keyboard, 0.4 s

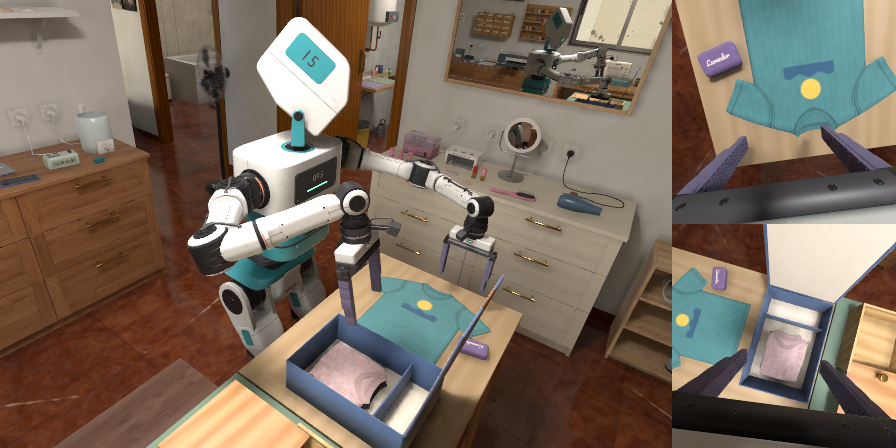R 106 645 763, 18 98 -10, -47 0 -88, 128. L 459 811 1103, 0 100 0, -81 0 59, 128. Base. Camera 924, 3 50 87, 100 -6 0

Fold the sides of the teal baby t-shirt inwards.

R> d6 f2 w4 e1 x3 L> f2 x3
